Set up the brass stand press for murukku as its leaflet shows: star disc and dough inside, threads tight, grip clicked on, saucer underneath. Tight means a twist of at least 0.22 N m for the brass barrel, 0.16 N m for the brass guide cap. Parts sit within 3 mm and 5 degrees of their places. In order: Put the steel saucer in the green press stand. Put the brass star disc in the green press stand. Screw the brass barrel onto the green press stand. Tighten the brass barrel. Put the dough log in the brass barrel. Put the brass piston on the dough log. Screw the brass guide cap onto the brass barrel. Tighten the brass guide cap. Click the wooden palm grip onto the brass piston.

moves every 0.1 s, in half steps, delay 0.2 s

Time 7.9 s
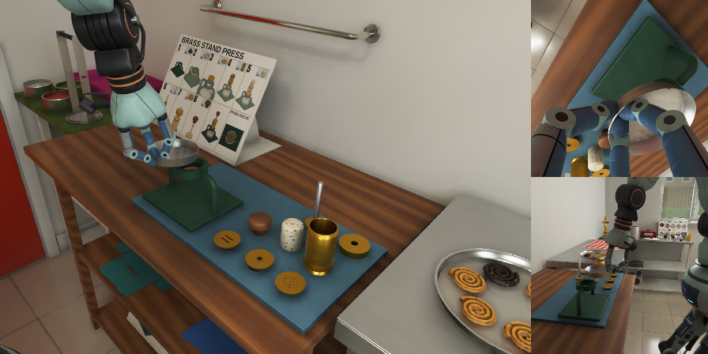C530 R451585416516597519560475576000t500490646i505504646m495504646e431462347

R470532488502520501500
R490522496
hold
hold
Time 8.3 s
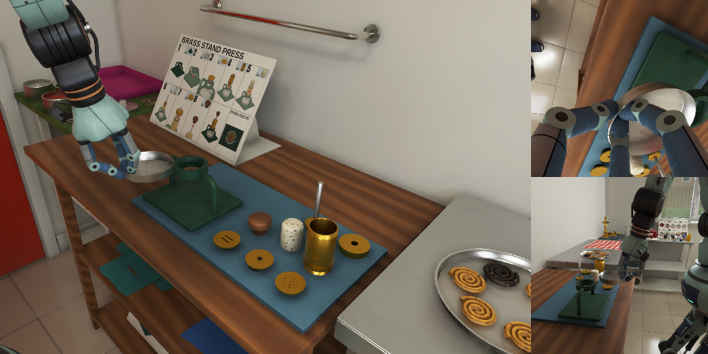C530 R440590412521596517575473560000t500490646i505504646m495504646e426461348

R500500500
R500504500
R501522503
R501544503500502500500
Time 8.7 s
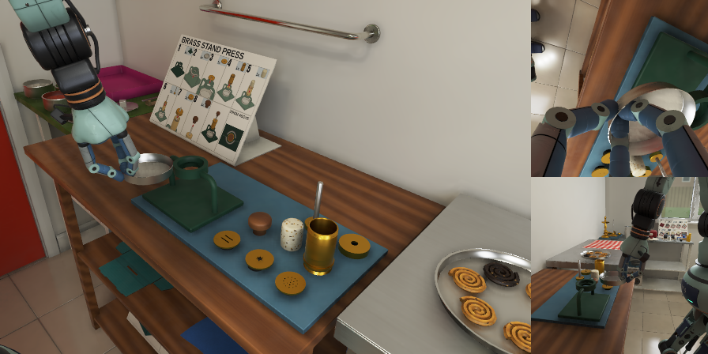C530 R440590411521596517576473560000t500490646i505504646m495504646e426462348

R504568505
R510584511
R529576532
R547554553
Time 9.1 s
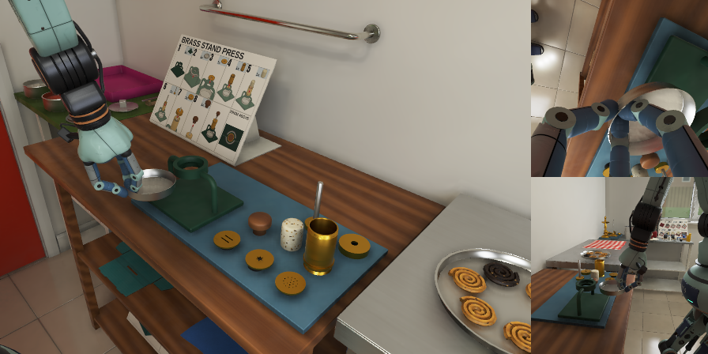C530 R441602412521596516576474559000t500490646i505504646m495504646e427466357

R556532558
R553514554
R542506545
R531502533
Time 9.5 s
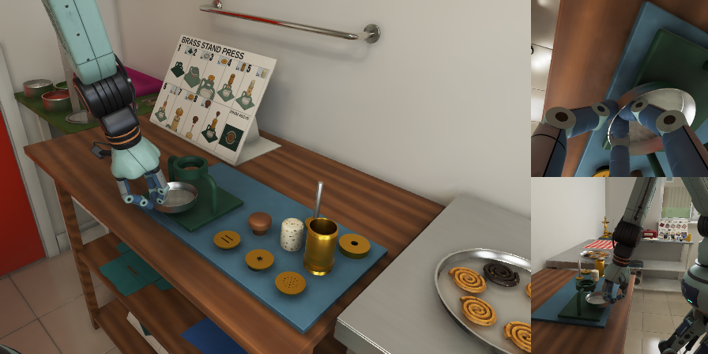C530 R452613425521597516576474559000t500490646i505504646m495504646e434478372

R517500518
R506500506
hold
hold
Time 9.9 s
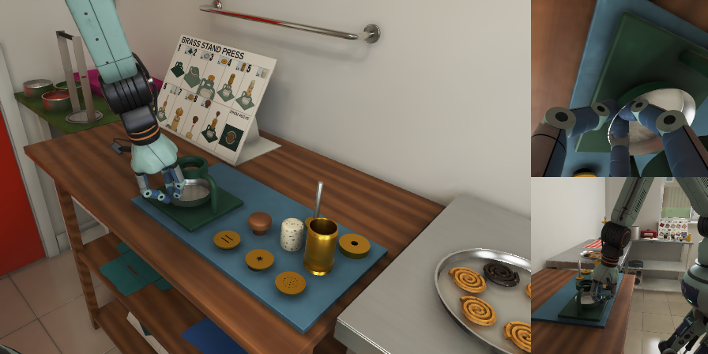C530 R456614429521597516576474559000t500490646i505504646m495504646e435480374

R506500506
R510502511
R507504507
R502504504
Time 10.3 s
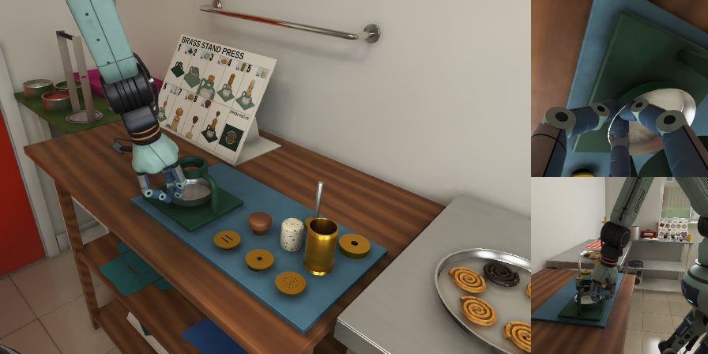C530 R457614430521596516576474559000t500490646i505504646m495504646e436481374

R502508501
R500510500
R500506500
hold
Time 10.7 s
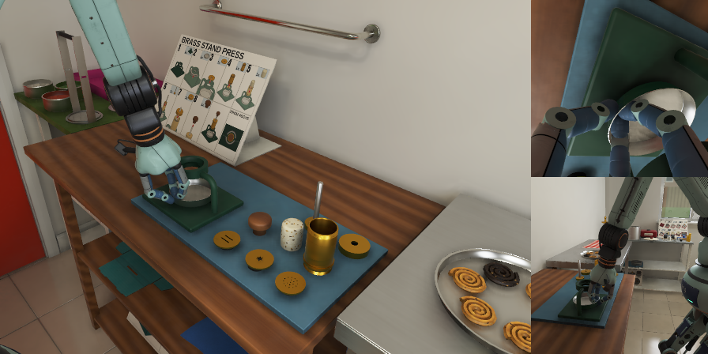C530 R457616431521596516576474559000t500490646i505504646m495504646e436482375

hold
R500502500t500510494i487492491m513492491
Rt500499500i499500500m501500500
Rt500498500i502501500m498501500
Rt500496500i503502500m497502500
R500500500t500493500i508504500m492504500
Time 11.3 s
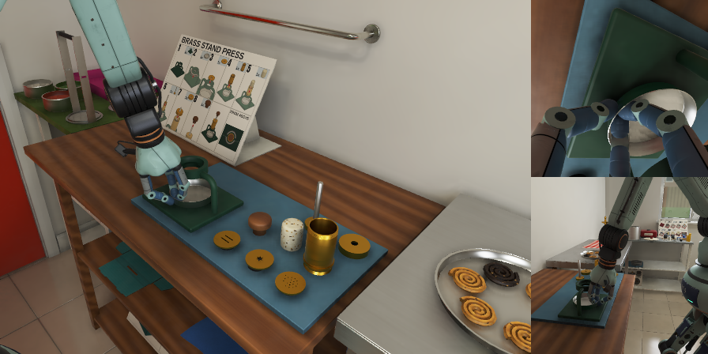C530 R457616431521596516576473559000t500489646i505504646m494504646e436482375

R502494501t500491500i508504500m492504500
R500484500t500496501i507503501
R498476499
R495474497
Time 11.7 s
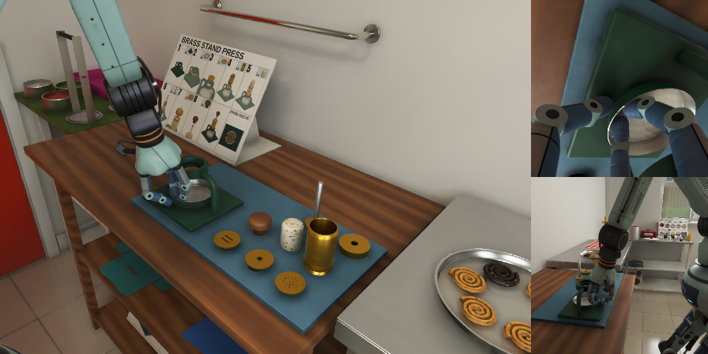C530 R458615431521596516576473559014t500482646i511507646m488507646e436482375

R492476495t500501500i501500500
R484484488
R479490485
R484494488
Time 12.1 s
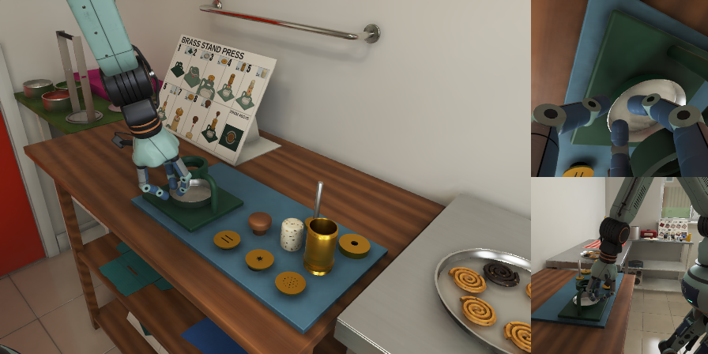C530 R457610430521596516576473559019t500482647i515509647m485509646e435479372

hold
hold
hold
R500480500t500488500i511506500m489506501
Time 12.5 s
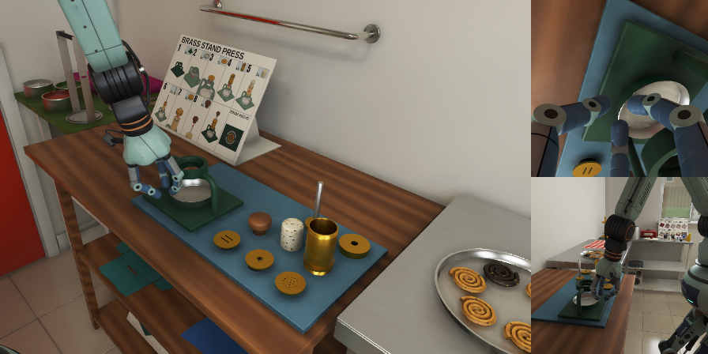C530 R454608428521596516576473559020t500482647i515509647m485509646e434477370

R500454500t500476500i521512500m479512501
R502430497t500471500i526515500m474515500
R510416492
R532424475496498502500m489506499
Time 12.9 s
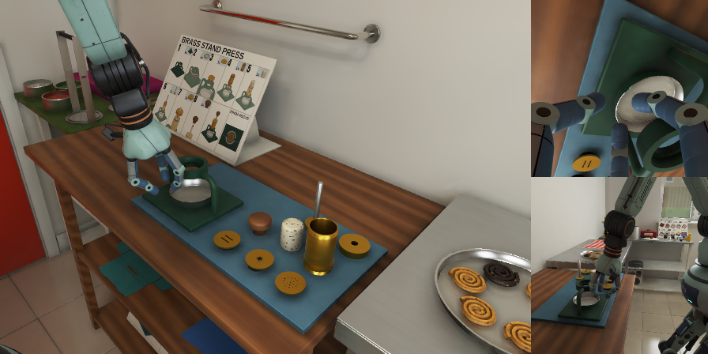C530 R454602428521596516576473559049t500466647i527516647m473516647e433472364

R554444458494496506500
R569480446492496509500
R577512442492496509500
R578528440490494508500
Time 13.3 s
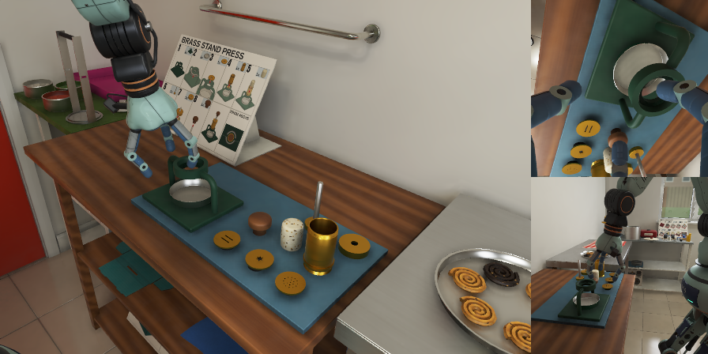C530 R460588422519597515575476561081t500451647i542524647m458524646e434466355

R576532439491494506500
R576534439493494507500
R576534439492494509500
R576534439490494508500
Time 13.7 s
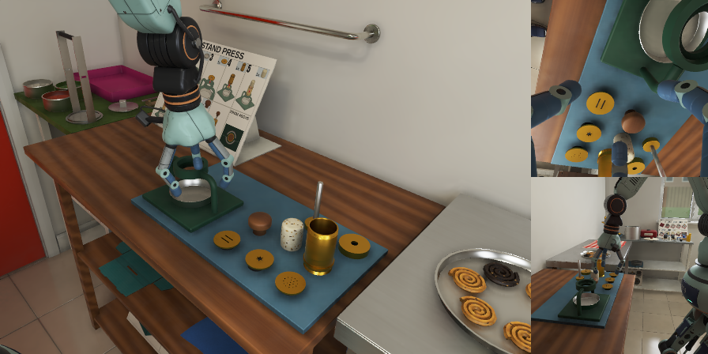C530 R477593409511599509574485565082t500451647i542524647m458525646e442467353

R577534442491496506500
R571536443493496507500
R565538449494496506500
R545536462495496504500
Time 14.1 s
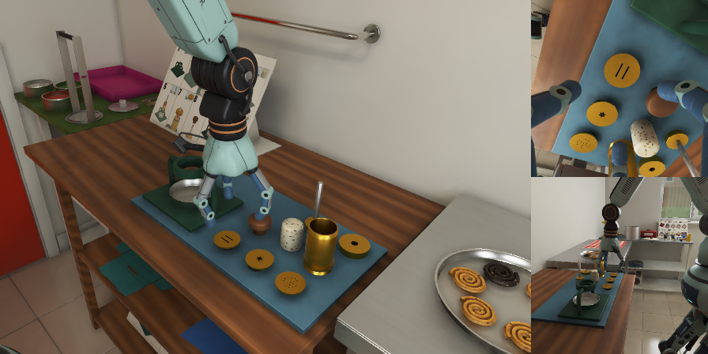C530 R495601394504600503572495569082t500451647i542524647m458525646e457473353

R524530480
R510518492
hold
hold
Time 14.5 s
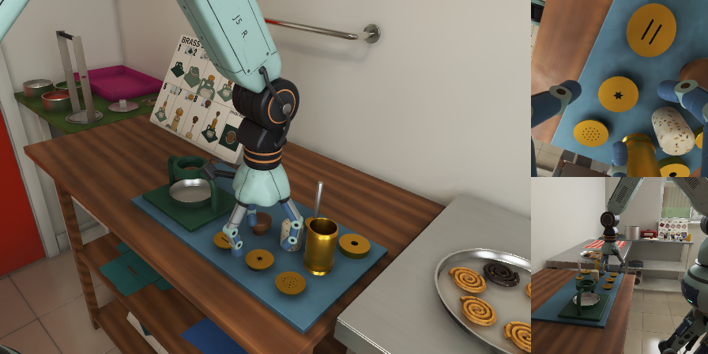C530 R504608387500600501570500571082t500451647i542524647m458525646e463477354

hold
R500510500t500505500i496498500m504497500
R500520500
R500528500499500502500t500505500i496498500m504497500
